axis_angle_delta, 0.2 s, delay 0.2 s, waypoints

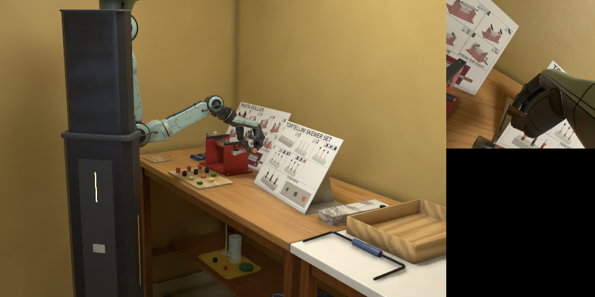R 380 -456 992, 6 -23 -97, 47 -85 23, 13, tips 20 39 148, 31 70 150, 9 71 150, -13 52 67. Base. Camera -1865 -843 1523, 95 22 -23, 23 -97 1

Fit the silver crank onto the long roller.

position: 8.0 -1.2 -1.0; rotation: 0.15 -0.12 0.98 14.9; gripper: 0.0; thumb: 0.6 3.6 -1.6; index: -0.4 -1.9 -0.8; middle: -0.2 -1.7 -0.8; ring: 0.0 0.0 0.0
base: 0.0 0.0 0.0
